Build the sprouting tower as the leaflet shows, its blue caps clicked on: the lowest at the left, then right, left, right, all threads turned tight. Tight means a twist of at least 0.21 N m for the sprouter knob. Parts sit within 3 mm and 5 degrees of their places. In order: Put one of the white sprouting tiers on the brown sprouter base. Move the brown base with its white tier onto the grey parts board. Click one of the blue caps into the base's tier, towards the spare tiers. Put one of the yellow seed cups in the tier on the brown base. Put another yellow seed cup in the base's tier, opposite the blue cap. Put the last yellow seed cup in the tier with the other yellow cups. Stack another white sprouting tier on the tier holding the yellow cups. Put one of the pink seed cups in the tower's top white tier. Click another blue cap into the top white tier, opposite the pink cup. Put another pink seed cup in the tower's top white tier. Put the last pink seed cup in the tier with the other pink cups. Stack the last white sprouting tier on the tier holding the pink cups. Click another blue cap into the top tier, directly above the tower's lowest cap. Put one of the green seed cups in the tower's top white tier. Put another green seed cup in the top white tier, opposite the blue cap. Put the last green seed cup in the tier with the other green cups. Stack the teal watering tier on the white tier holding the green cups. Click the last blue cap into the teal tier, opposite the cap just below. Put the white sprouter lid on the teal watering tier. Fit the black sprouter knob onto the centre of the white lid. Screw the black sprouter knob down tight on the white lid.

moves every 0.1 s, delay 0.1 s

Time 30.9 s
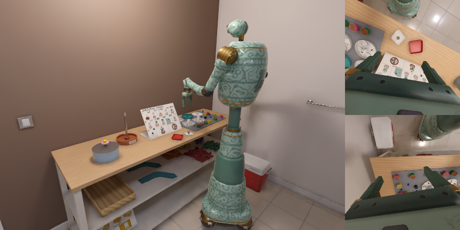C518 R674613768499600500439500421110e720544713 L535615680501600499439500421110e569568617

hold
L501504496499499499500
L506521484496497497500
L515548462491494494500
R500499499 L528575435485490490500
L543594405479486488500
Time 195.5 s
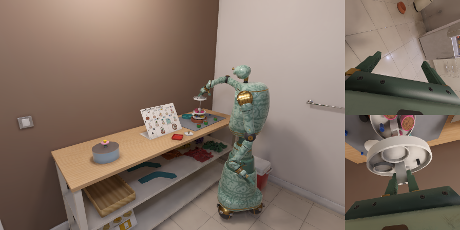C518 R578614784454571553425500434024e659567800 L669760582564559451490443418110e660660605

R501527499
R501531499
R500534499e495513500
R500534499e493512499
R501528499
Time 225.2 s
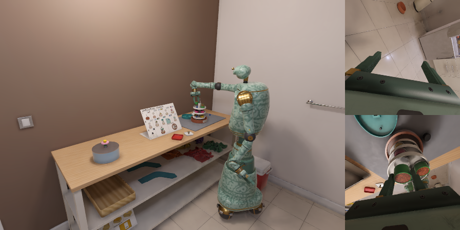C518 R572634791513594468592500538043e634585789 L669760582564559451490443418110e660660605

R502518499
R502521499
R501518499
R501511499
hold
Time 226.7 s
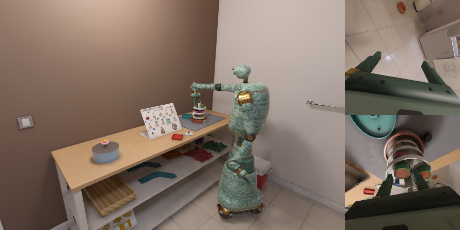C518 R573635792511594467594500533053e638585792 L669760582564559451490443418110e660660605

R521469527500524500500
R524473531500526500500
R525478532500527500500
R524483531500526500500
R521489527500524500500
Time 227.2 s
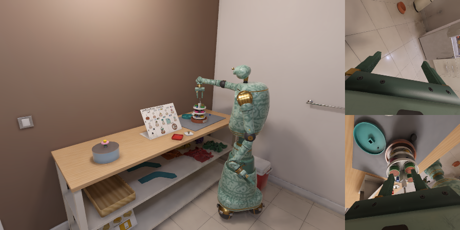C518 R585621807496594466599500488046e656579801 L669760582564559451490443418110e660660605

R516494521501520500500
R511498514501514500500
R506500508500509500500
hold
R500500501
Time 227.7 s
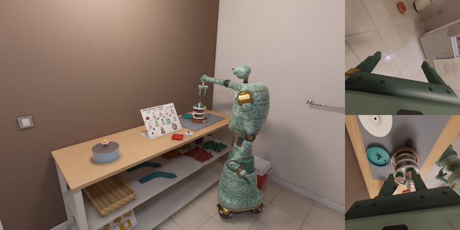C518 R592619815486594469592501460046e664579804 L669760582564559451490443418110e660660605

hold
hold
B499500505
B497500518
B493500536
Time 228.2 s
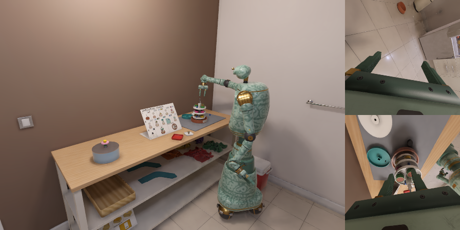C518 R590619815487594469592500461046e662579803 L670760582564559451491443418110e661660604

B490500552
B489501560
B489501561
B489500554
B492500541
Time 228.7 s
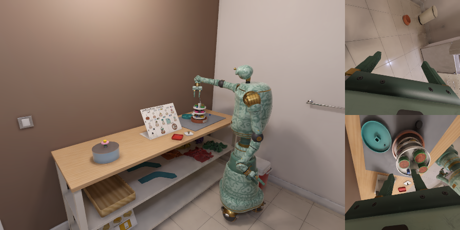C518 R570619796492594467598500478046e643579798 L689760581572559464506443418110e676660602

B496500522
B498500512
B498500519
B496499537
B494499552
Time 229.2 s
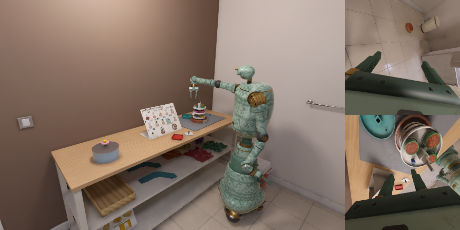C518 R560619784496594467599500488046e633579793 L700760582575559471514443419110e685660601

B493499560
B493499561
B493499554
B495499540
B498500522
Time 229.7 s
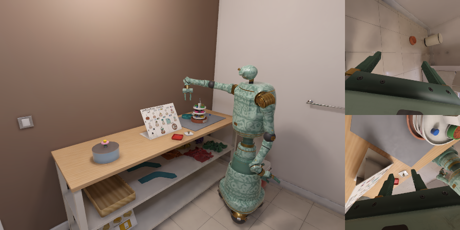C518 R541619757503594466600500509046e611579781 L720760588579559487530443424110e701660604

hold
hold
hold
hold
hold
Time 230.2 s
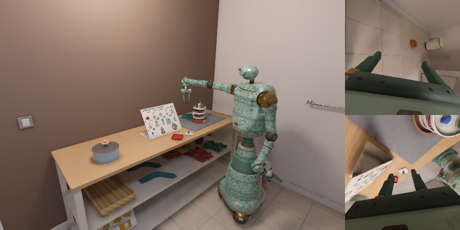C518 R539619752504594467599500513046e607579779 L724760590580559490533443425110e704660605

hold
R501501505500505500500
R502504511500510500500
R503508519500516500500
R503514526501521500500
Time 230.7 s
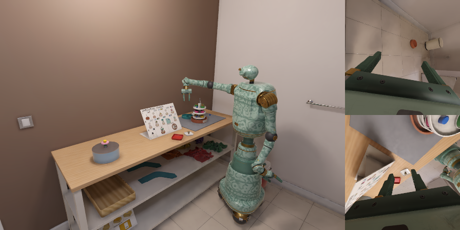C518 R539620755501594466600500503046e609579780 L724760590580559490533443425110e704660605

R504520533501524500500
R505525537500526500500
R506530541500527500500
R506533542501527500500
R506536543501527500500
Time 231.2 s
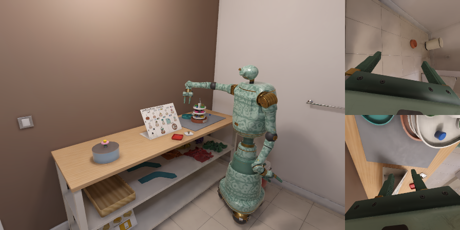C518 R542635776485595471588500453046e622584790 L724760590580559490533443425110e704660605

R506537543501527500500
R506538543501526500500
R507539542501526500500
R507539541501526500500
R506539540501526500500
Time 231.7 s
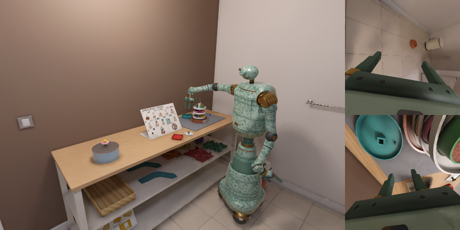C518 R545656799474595482556500417046e628588793 L724760590580559490533443425110e704660605

R505536535500524500500
R504531529500522500500
R503523521501518500500
R502516513501512500500
R502508506500506500500
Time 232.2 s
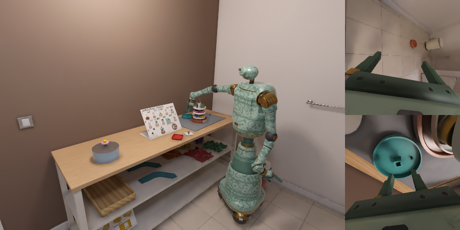C518 R547671813470595493523500403046e626593792 L724760590580559490533443425110e704660605

hold
hold
hold
hold
R499508501500499500500
R498516502500498500500e489505492
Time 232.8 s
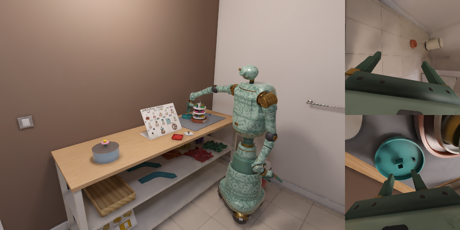C518 R547672814470595493521500402046e626593792 L724760590580559490533443425110e704660605

R498522501e486510491
R498522501501499500500
R500521500
R500516500500500500500
R500509500
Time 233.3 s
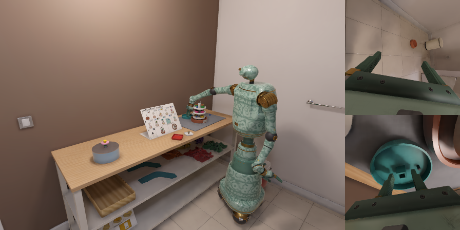C518 R546683815470595493523500403046e620599787 L724760590580559490533443425110e704660605

hold
hold
hold
R501499500500500500460
R500499500500500500460
R500500500500500500466
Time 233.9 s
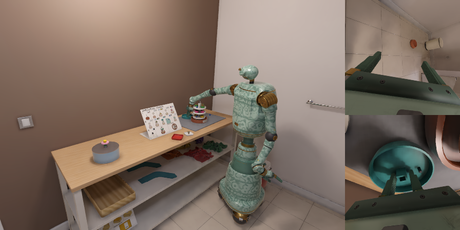C518 R546684815470595493523500403023e619600786 L724760590580559490533443425110e704660605

R500500499
R500495499
R500486500
R500474501
R501462500
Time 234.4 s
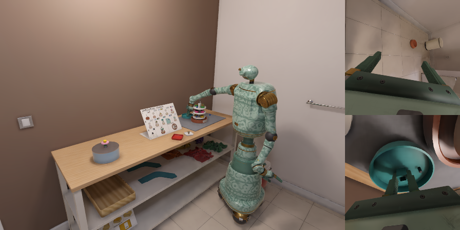C518 R546681815470595493523500403023e620599787 L724760590580559490533443425110e704660605

R500456500
R500456500
R500462500
R500470500
R500482500500500500500
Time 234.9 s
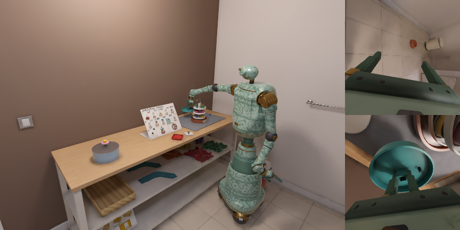C518 R547659815470595493523500403023e628589793 L724760590580559490533443425110e704660605

R500492500
hold
hold
R500499499
R500495499e500497500 L500496500e500496503
R500487499e501492500 L499488500e499489505
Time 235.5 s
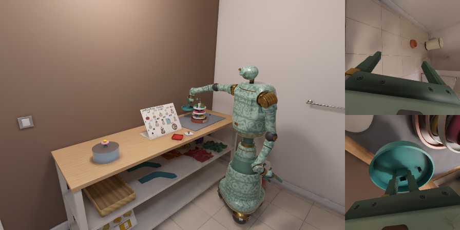C518 R546657815470595493523500403023e629588793 L724760590580559490533443425110e704660605

R500479500e502487500 L500481500e500482507
R501474500e503485500 L500475499e504478510
R501475500e502485500 L500475500e505478509
R500478500e501485499 L501478500e502479506
R500481500e500485499 L501481500e499481504
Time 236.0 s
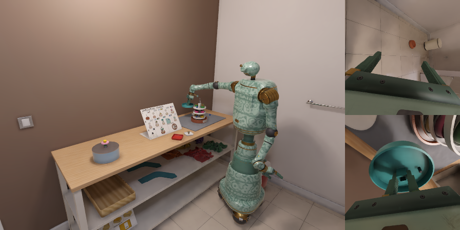C518 R547645815470595493523500403023e630580793 L723748590580560490533443425110e706649610

R500480500e501485499 L500480500e499481504
R500479499e501485499 L500479500e499480504
R500480499e500485498 L501480500e498480504
R500481500e500487498 L501481500e497480503
R500485500e500489498 L501484500e492481500
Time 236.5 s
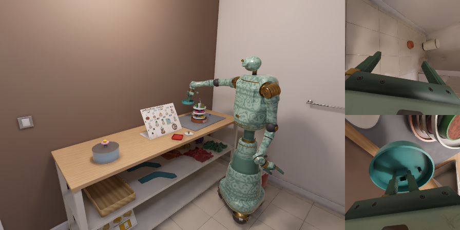C518 R546636814470595493523500403023e630574792 L723739590580560490533443425110e705640611

Re499495497 Le490488498
R500498500 L500498500
hold
hold
hold
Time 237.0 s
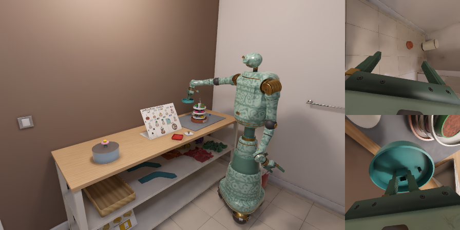C518 R546632815470595493523500403023e629571791 L724735590580560490533443425110e703635611

R501494496500495500500
R502490492500489500500
R503486488500483500500
R504483484500479500500
R506482479500474500500
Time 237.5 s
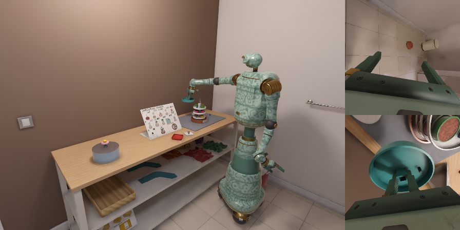C518 R547629812471595489537500407023e630570792 L724735590580559490533443425110e703635611

R507481476499472500500
R507482474499471500500
R507483473499470500500
R508485472500470500500
R508486471500471499500
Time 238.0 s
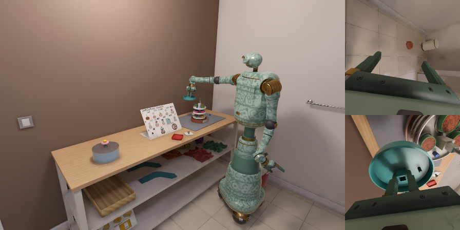C518 R550620799480595476578501437023e631568793 L724735590580560490533443425110e703635611

R508488471499471499500
R508489471499470499500
R509490472500470500500
R509491473500470500500
R508493473499471500500
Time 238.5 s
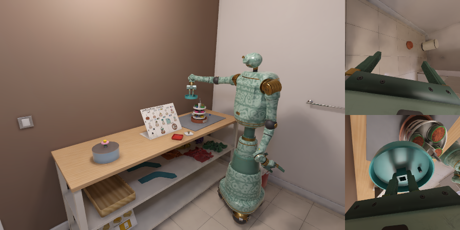C518 R554614784496595470599500487023e628568791 L724735590580559490533443425110e703635611

R508495474499471499500
R508496476500470499500
R507497477500471500500
R506499480499473500500
R506501484499476499500
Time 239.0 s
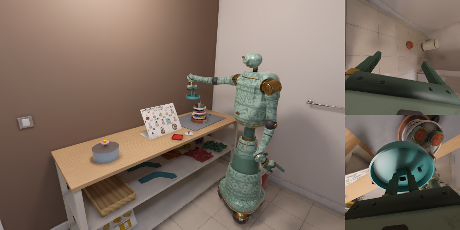C518 R559611770514595473589500546023e622570787 L724735590580560490533443425110e703635611

R504501489500482500500
R503500493500488500500
R502500496500494500500
hold
hold
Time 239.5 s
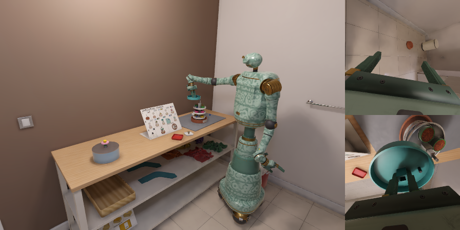C518 R561612765520595477575500566023e620571786 L724735590580560490533443425110e703635611

R500499500500500500500
R502499501
R508499506
R516500513
R522499518
R525499520
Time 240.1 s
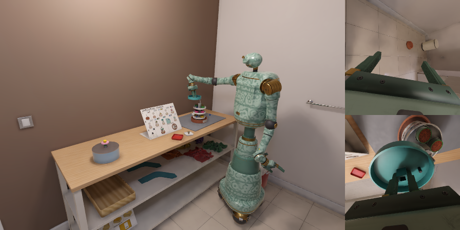C518 R565612769520595477575500566023e626569790 L724735590580559490533443425110e703635611

R526499521
R526499521
R525502520501501500500
R523507518
R515517511500500500500
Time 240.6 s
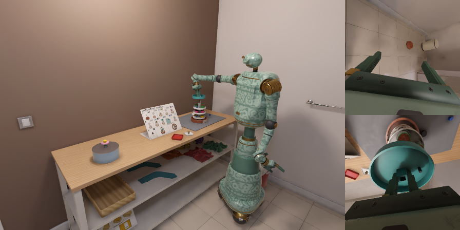C518 R578613779520596478575500566023e641561797 L724735590580560490533443425110e703635611

R506526504
R500529500
R499526500
R500523500
R503521499
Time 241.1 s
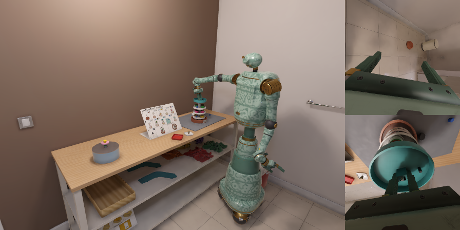C518 R580624782519596478575500566023e641561798 L724735590580559490533443425110e703635611

R503512499
hold
hold
hold
R501499500500500500500
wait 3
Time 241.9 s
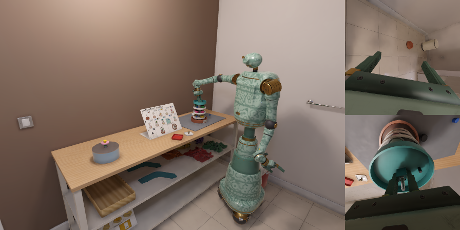C518 R580629782519596477576501565023e641563797 L724735590580559490533443425110e703635611

R501499500
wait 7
R501499500500500500513
hold
hold
R500500500
R499499500
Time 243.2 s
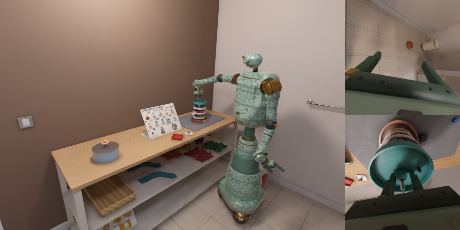C518 R580629782519596477576501565036e641563797 L724735590580560490533443425110e703635611

R501491499
R502480499501500499500
R500468501501503500500
R498461504502508501500
R496468511503516502500
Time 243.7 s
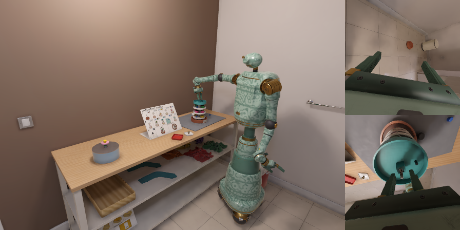C518 R580617782517596478579500561036e643559798 L724735590580560490533443425110e703635611

R494481517505523503496
R494490519506528503500
R495494519506530502500
R497496519506530502500
R498498519506529501500
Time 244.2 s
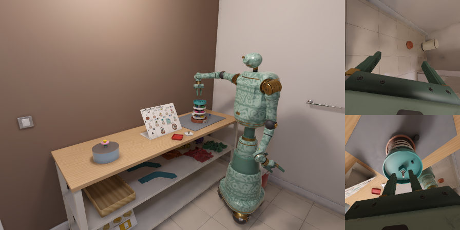C518 R578611791504598482598500521032e647554799 L724735590580560490533443425110e703635611

R500501518505529501500
R501503517504529500500
R502505517504530499500
R503507516504530499500
R504509516504530499500
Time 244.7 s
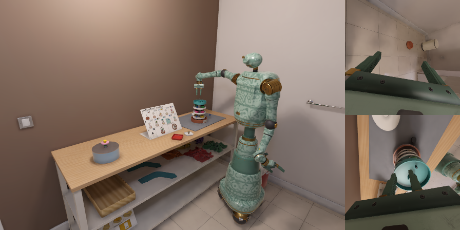C518 R578613801496600491592500462032e651548799 L724735590580560490533443425110e703635611

R506510515503529499500
R507512514503529499500
R507513514502530499500
R508514514501530499500
R509515513501530499500
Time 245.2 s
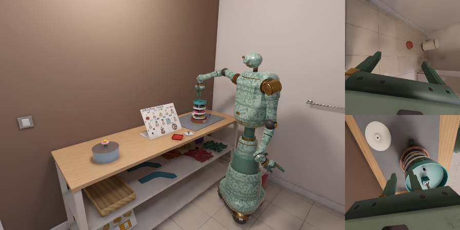C518 R581619809496600496563500422032e652546799 L724735590580560490533443425110e703635611

R510517513501530499500
R511518513501530499500
R512519512501529499500
R512520511500530500500
R513521511500530501500
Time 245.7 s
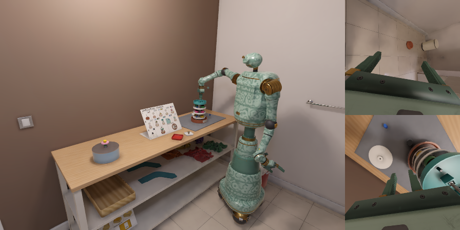C518 R587630816496600500506500400032e652544799 L724735590580560490533443425110e703635611

R514522512501530501500
R515522511501530501500e502503501
R516523511501530502500
R516524510501529502500
R517525510501529502500
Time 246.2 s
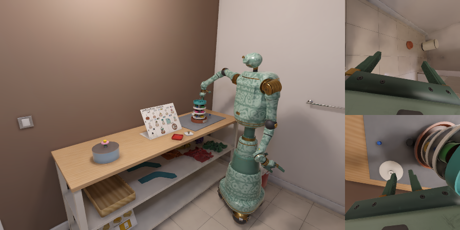C518 R594641822494600503457500410032e653545799 L724735590580560490533443425110e703635611

R518525510502529502500
R519525510503530503500
R520526510503530503500
R521526510504529503500
R522526510505528502500
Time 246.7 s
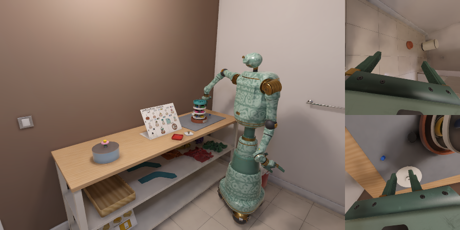C518 R605657828494599511413500450032e651548799 L724735590580560490533443425110e703635611

R523526508505528502500
R523525508505527502500
R522523508505525501500
R521521507505522500500
R519518506505519500500
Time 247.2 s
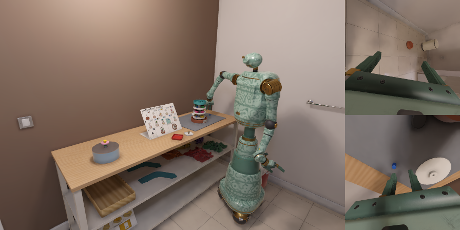C518 R616669832498598521400500491032e649553799 L724735590580560490533443425110e703635611

R515514505504515500500
R511510503503511500500
R506505502502506500500
hold
hold
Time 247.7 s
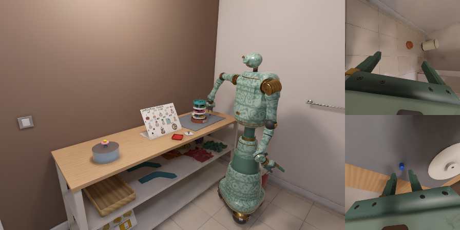C518 R622675833503597526401500512032e648558799 L724735590580560490533443425110e703635611

R501511502
R502522504500501500500
R502526503
R500522501
R500513500
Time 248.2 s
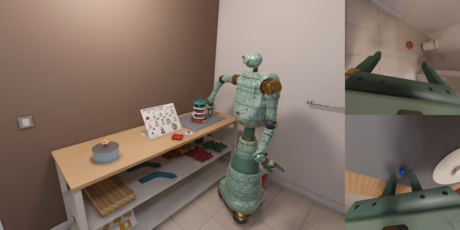C518 R623685835504597525401500513032e648568799 L724735590580560490533443425110e703635611

hold
hold
hold
R500500500500500500468
hold
hold
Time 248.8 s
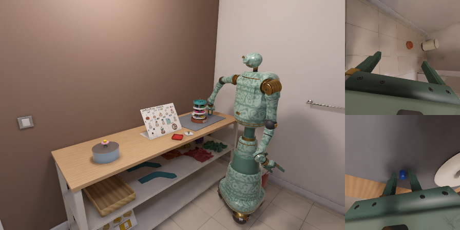C518 R622686835503597526401500513015e647569799 L724735590580560490533443425110e703635611

hold
R498494499500498500500
R495484498500496500500
R487472496500490500500
R477462491500482500500
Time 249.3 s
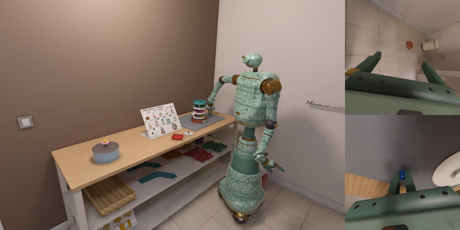C518 R621682834502597526400500508015e648563799 L724735590580560490533443425110e703635611

R470455487500475500500
R470451484499472500500
R474449481499471500500
R477448479499470500500
R481449478499471500500
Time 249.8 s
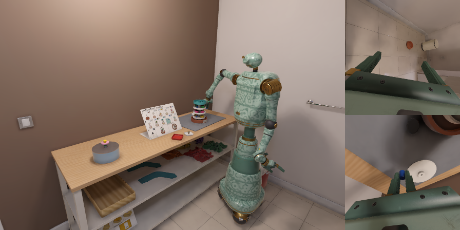C518 R608659828491596525406500467015e649545799 L724735590580559490533443425110e703635611

R483451478499472500500
R485455476500472499500e519471493
R487458474500471499500
R488462472499470500500
R488466471499470500500
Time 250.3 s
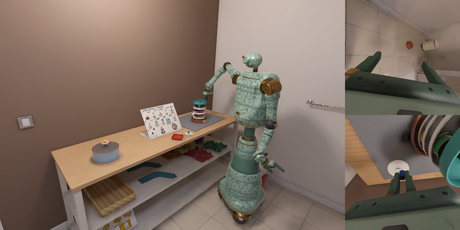C518 R598632814479596517440501420015e659525794 L724735590580560490533443425110e703635611

R487472469499470500500
R487479467499470500500
R487487467499470500500
R486494468499472500500
R487500472499477500500
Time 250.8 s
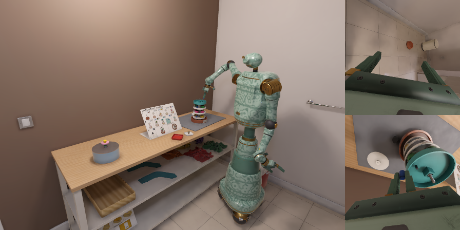C518 R593621799474596504486501401015e664524794 L724735590580560490533443425110e703635611

R490503479500483500500
R494504487500489500500
R497502494500495500500
hold
hold
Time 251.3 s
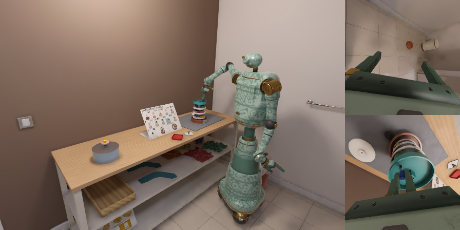C518 R588621789474597497514500401015e662529796 L724735590580560490533443425110e703635611

hold
R499506502
R498513504
R499516503
R500515501
